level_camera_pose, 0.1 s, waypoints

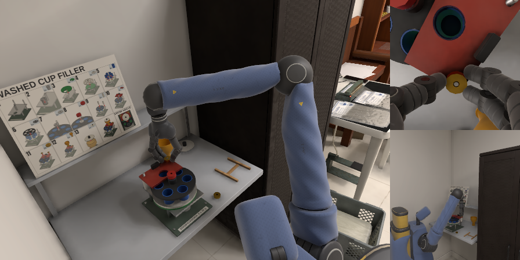R -181 666 851, 0 100 0, -95 0 31, 22, tips 0 -23 177, 15 21 178, -15 22 178. Base. Camera 838, -5 54 84, 100 10 0
R455667463500600500405500531022t500500500i500500500m500500500 B500500500

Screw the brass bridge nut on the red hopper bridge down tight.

R455667463501600500406501535019t500499499i500495500m500499500
